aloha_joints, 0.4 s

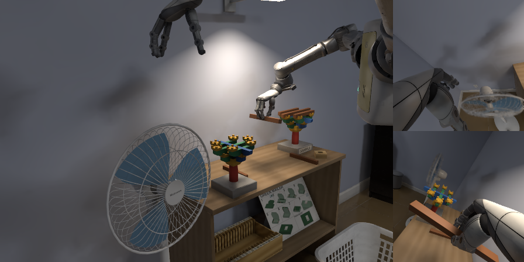R joints 19 100 -43 102 149 -33 -67, 492 -513 283, 8 20 -98, 74 65 19, 13, tips 16 34 134, 25 63 136, 7 63 135, -11 46 60. L joints -50 136 71 116 92 -63 63, 599 268 630, 0 0 -100, -100 0 0, 104, tips 9 10 133, 25 -112 135, 6 -113 135, -11 -113 131. Torso joints 889. Base. Camera 272 1029 629, 35 -90 -26, -94 -35 -5
[-0.870, 2.376, 1.238, 2.023, 1.599, -1.098, 1.101, 1.00, 0.009, 0.010, 0.133, 0.025, -0.112, 0.135, 0.006, -0.113, 0.135, -0.011, -0.113, 0.131, 0.326, 1.743, -0.752, 1.782, 2.600, -0.581, -1.177, 0.12, 0.016, 0.034, 0.134, 0.025, 0.063, 0.136, 0.007, 0.063, 0.135, -0.011, 0.046, 0.060, 0.889, 0.000, 0.000, 0.000]

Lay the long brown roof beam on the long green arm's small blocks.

[-0.870, 2.378, 1.238, 2.022, 1.598, -1.098, 1.102, 1.00, 0.009, 0.010, 0.133, 0.025, -0.112, 0.135, 0.006, -0.113, 0.135, -0.011, -0.113, 0.131, 0.413, 1.894, -0.872, 2.129, 1.992, -0.270, -0.378, 0.00, 0.018, 0.055, 0.126, 0.023, 0.052, 0.131, 0.006, 0.054, 0.130, -0.011, 0.046, 0.060, 0.889, 0.000, 0.000, 0.000]
